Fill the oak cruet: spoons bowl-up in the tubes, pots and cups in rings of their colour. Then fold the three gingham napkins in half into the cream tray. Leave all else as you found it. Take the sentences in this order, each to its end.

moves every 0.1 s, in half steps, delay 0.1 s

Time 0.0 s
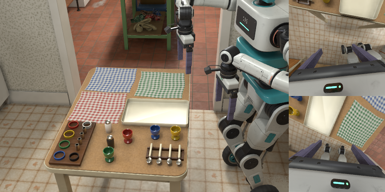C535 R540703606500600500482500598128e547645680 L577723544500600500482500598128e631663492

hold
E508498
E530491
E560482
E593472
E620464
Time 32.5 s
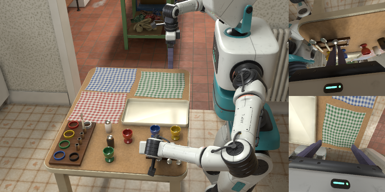C535 R526710632500600500509500600128e575655687 L506738505508571570401500512008e560667418

L477454503492514514500
L475468502489518519500
L473476502487520520500
L471476503486520522500
L466474503488520523500
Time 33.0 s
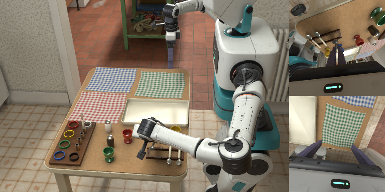C535 R526710632500600500509500600128e575655687 L500728506507578562404488526008e556666420

L465474505488522523500
L463474504486522522500
L463476504486520522500
L460478507486520522500
L457482508486520522500
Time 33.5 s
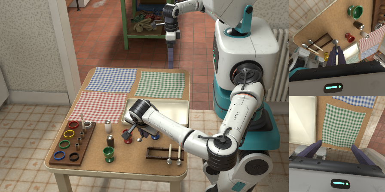C535 R526710632500600500509500600128e575655687 L489720507500587550418471549008e545666425

L460488507488520523500
L466492507488522523500
L464496508486522522500
L461500509486520522500e472490519
L458500510488520523500e474494519
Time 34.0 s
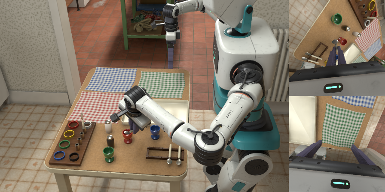C535 R526710632500600500509500600128e575655687 L478718509490591540437463569008e537665430

L458498512488520523500e477500518
L458498512486520522500
L456496512485520524500
L458498512488520523500
L458498512488520523500
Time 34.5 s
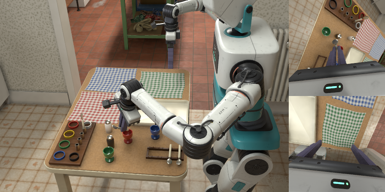C535 R526710632500600500509500600128e575655687 L466717513476592531461462584008e531665436

L456498512486520522500
L457496514486520522500
L457496514488520523500
L458496512488520523500
L458498512485522524500
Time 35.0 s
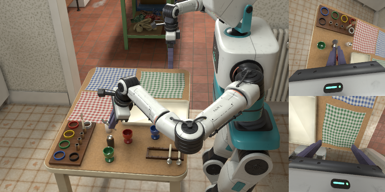C535 R526710632500600500509500600128e575655687 L454717516462589526487467594008e526665441

L458496512485522524500
L457496514488520523500
L457496514488520523500
L459496515486520522500
L457494514486520522500
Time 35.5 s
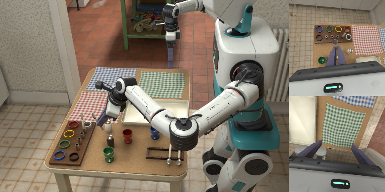C535 R526710632500600500509500600128e575655687 L442716520448582524513480597008e522666445

L460494513488520523500
L464496513488520523500
L467498512488520523500
L468502513489518519500
L460514518493510510500
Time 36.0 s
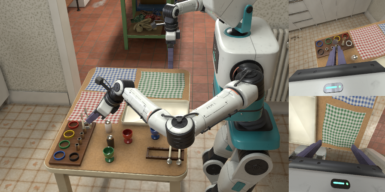C535 R526710632500600500509500600128e575655687 L432715524436573526535497594008e521667448

L450524524
L458526521499500502500
L475520513
L489510506
hold
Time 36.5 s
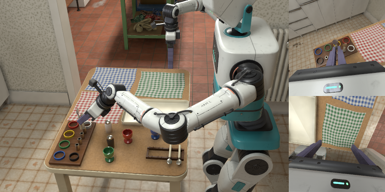C535 R526710632500600500509500600128e575655687 L422720529435571526537501593008e516670456

hold
hold
hold
L502504501
L502508501
L502510501
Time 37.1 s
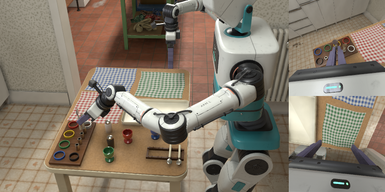C535 R526710632500600500509500600128e575655687 L422721529435571526537501593008e516670456

L502512501
L500512500
L500510500
L500510500
L500510500
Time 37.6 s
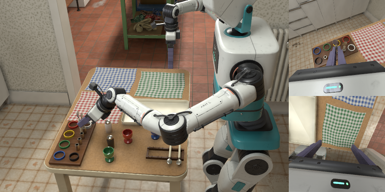C535 R526710632500600500509500600128e575655687 L422724529435571526537501593008e516672456

L500510500
L500510500
L500510500
L500510500
L500512500
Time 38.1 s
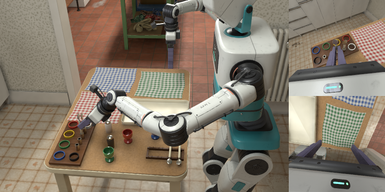C535 R526710632500600500509500600128e575655687 L422727529435571526537501593008e517673456

L500512500
L500510500
L500510500
L500510500
L500510500
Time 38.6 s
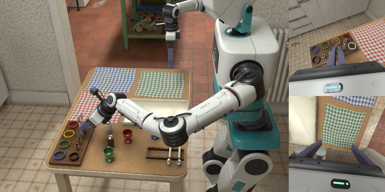C535 R526710632500600500509500600128e575655687 L422730529435571526537501593008e517674457

L500510500
L500512500
L500512500
L500510500
hold
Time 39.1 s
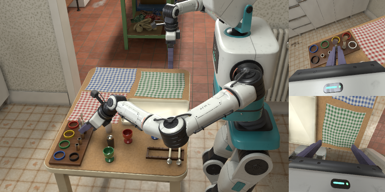C535 R526710632500600500509500600128e575655687 L422733529434571526537500593008e517676457

hold
hold
hold
hold
L501502498501500498511
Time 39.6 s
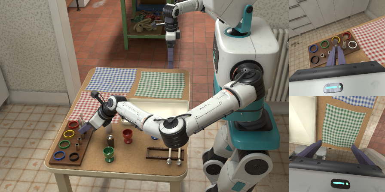C535 R526710632500600500509500600128e575655687 L422733529434571526537501593008e517676457

hold
hold
hold
hold
hold
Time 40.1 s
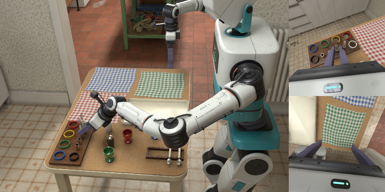C535 R526710632500600500509500600128e575655687 L422734529435571526537500593019e517676457

hold
hold
hold
hold
L512484497
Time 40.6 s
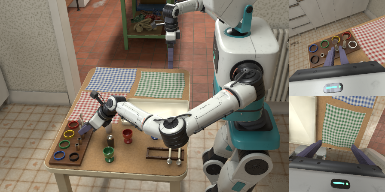C535 R526710632500600500509500600128e575655687 L422734529435571526537500593019e517676457

L528468490
L541460481
L551462476503496497503
L555472474507488488500
L555482469511482481505
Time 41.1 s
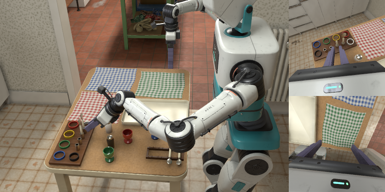C535 R526710632500600500509500600128e575655687 L434724524436573525533496594019e522672447

L555488467514480478500
L559488464514480478500
L563488464512480477500
L562490468512480477500
L556496476512480477500
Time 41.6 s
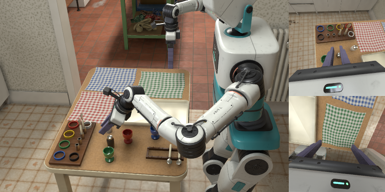C535 R526710632500600500509500600128e575655687 L451721514448582523511480597024e530668437

L549502482514480478503
L542506488514480478500
L539508491512480477500
L537508494512482477500
L537510494514482478500
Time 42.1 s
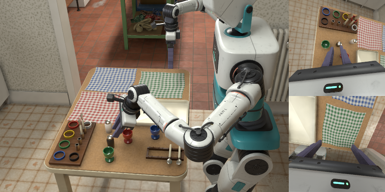C535 R526710632500600500509500600128e575655687 L463722510462589525487468594027e534668433

L539510495514480478500e514496487
L542508494512480477500e514494487
L540508493512480477500e514496488
L539508495514480478500
L539510495513480480500
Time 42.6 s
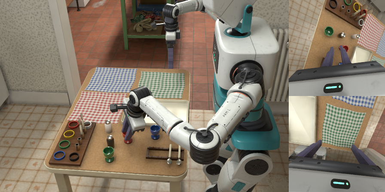C535 R526710632500600500509500600128e575655687 L474724509476592531461461584027e538667430

L539508495511482479500
L539508495512482477500
L539508495514480478500
L539508495513480480500
L539506495513480480500
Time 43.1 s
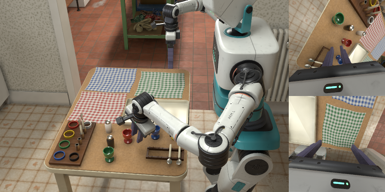C535 R526710632500600500509500600128e575655687 L484727507487591538441462571027e543667426

L539506495514480478500
L539508495512480477500
L538506497512482477500
L538506497514482478500
L539506495513480480500
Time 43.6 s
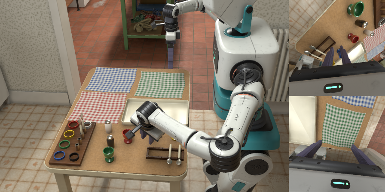C535 R526710632500600500509500600128e575655687 L496729506499587549420470551027e552667422

L539506495513480480500
L537504496514480478500
L537506496512480477500
L537506496512480477500
L539506495513482480500
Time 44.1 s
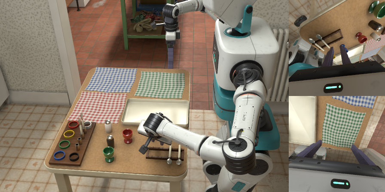C535 R526710632500600500509500600128e575655687 L506730505506580560406484531027e561664418

L534506497513482480500
L529506497513480480500
L528514497511482481500
L526526496509488484500
L517546496506494492500
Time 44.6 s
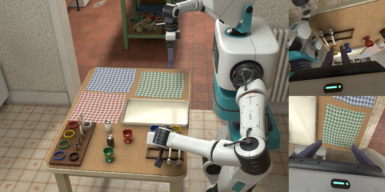C535 R526710632500600500509500600128e575655687 L515734504509571570401499514027e568662416

L510560498
L504550500
L500534500
L500518500
hold
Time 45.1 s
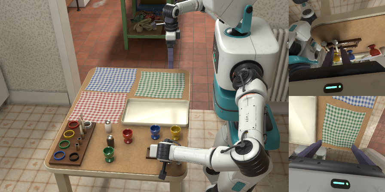C535 R526710632500600500509500600128e575655687 L516745504509571570401500513027e566665417

hold
hold
L500500500500500500494
hold
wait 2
L500500500500500500494
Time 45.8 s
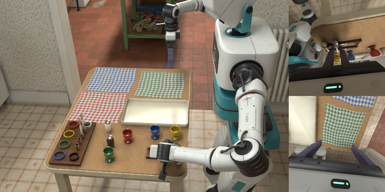C535 R526710632500600500509500600128e575655687 L516745504509571570401500513021e566665417

hold
L500500500500500500495
hold
L500500500500500500497
hold
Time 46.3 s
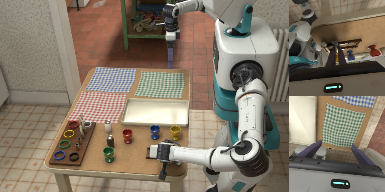C535 R526710632500600500509500600128e575655687 L516745504509571570401500513009e566665417

hold
hold
L500500500500500500497
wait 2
L500478500
L497456501
L490444502497502503500
L483440504495506507500
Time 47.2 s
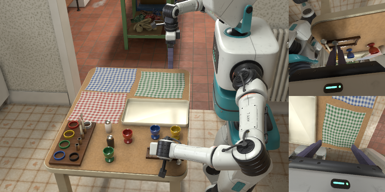C535 R526710632500600500509500600128e575655687 L516739504509571570401499513008e567663416

L478454501492514514500
L476470501489520519500
L472474503488520523500
L470472504486520522500
L467472505486520522500
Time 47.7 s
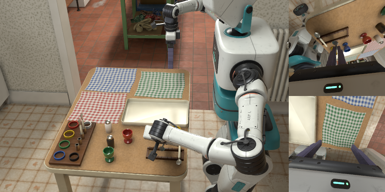C535 R526710632500600500509500600128e575655687 L510729504506578563404487526008e564663417

L465474505488520523500e470498509
L465474505488522523500
L463472504486522522500
L459476504486520522500
L454480506486520522500
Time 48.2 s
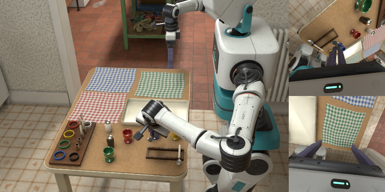C535 R526710632500600500509500600128e575655687 L499720506499587550418471550008e553664421

L455488504486520522500
L459494504486520522500
L457496503488520523500
L452498505488520523500
L449498507486520522500
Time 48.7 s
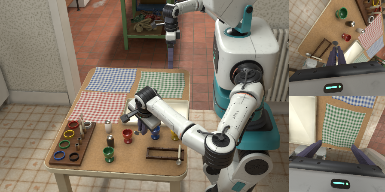C535 R526710632500600500509500600128e575655687 L487718507489591540438462569008e544665426

L449498507486520522500
L449498507486520522500
L449498507486520522500
L449498507488520523500
L447496506488520523500
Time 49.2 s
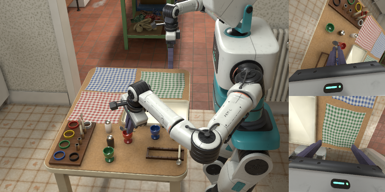C535 R526710632500600500509500600128e575655687 L472717509476592531461462584008e536666431

L449496507486520522500
L449496507486520522500
L447496508488520523500e483494514
L447496508487520525500
L449496507485520524500
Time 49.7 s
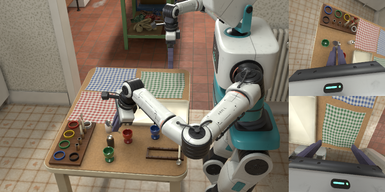C535 R526710632500600500509500600128e575655687 L457716511462589526487467594008e530666436

L450496509486522522500
L449494508488520523500
L449494508488520523500
L449496508486520522500
L449496508486520522500
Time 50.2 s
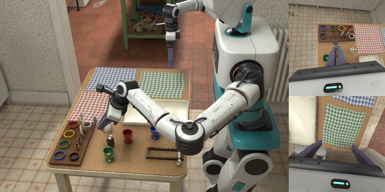C535 R526710632500600500509500600128e575655687 L443715513448582524513480597008e526667441

L450494509488520523500
L455496509488520523500
L459498509488520523500
L461502509489518519500
L455512513493510512500
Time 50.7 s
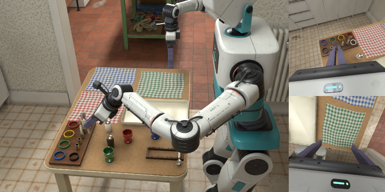C535 R526710632500600500509500600128e575655687 L430714516436573526534497594008e524668444

L450524520
L459526519
L475520513
L489510506
hold
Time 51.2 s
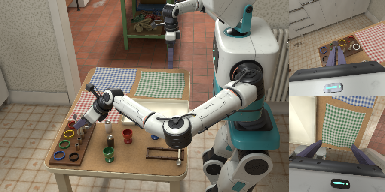C535 R526710632500600500509500600128e575655687 L420719520435571526537500593008e519671451

hold
hold
L502504501
L502508501
L502510501
L502512501
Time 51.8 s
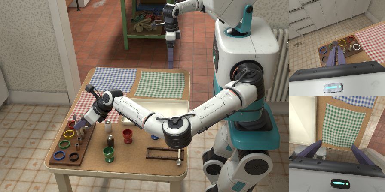C535 R526710632500600500509500600128e575655687 L420720520434571526537500593008e519671451

L500512500
L500510500
L500510500
L500510500
L500510500
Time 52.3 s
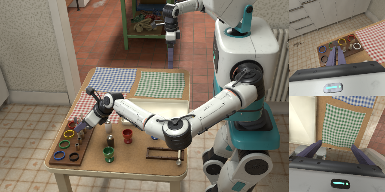C535 R526710632500600500509500600128e575655687 L420724520434571526537500593008e519673451

L500510500
L500512500
L500512500
L500510500
L500510500
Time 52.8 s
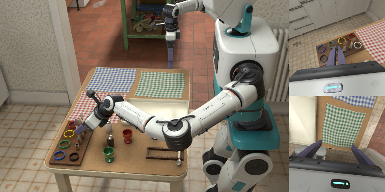C535 R526710632500600500509500600128e575655687 L420727520434571526537500593008e519674452

L500510500
L500510500
L500510500
L500512500
L500512500
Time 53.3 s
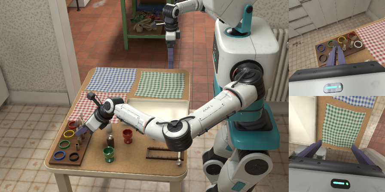C535 R526710632500600500509500600128e575655687 L420730520434571526537500593008e519675452

L500510500
L500510500
L500510500
hold
hold
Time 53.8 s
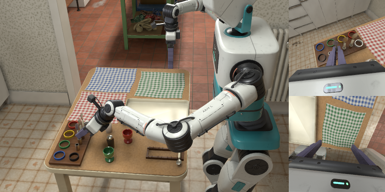C535 R526710632500600500509500600128e575655687 L420733521434571526537500593008e519676453

L501500498
hold
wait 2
L500500500500500500511
hold
hold
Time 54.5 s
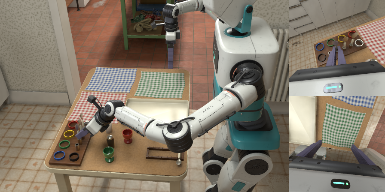C535 R526710632500600500509500600128e575655687 L420733520434571526537500593008e520676452

hold
hold
hold
hold
hold
